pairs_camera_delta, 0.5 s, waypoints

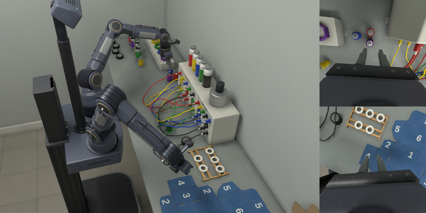R 115 283 1430, 33 46 82, 71 46 -54, 23. L 60 -283 2113, 16 72 67, 28 62 -73, 34. Base. Camera 1301, 0 -76 -65

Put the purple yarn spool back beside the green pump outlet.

R: position x=+0 y=+0 z=+0 rotation rx=+0.1 ry=+0.0 rz=+0.0 | L: position x=+7 y=+13 z=+31 rotation rx=+0.4 ry=+0.1 rz=-0.2 | base forward=+0 left=+0 turn_left=+0.0
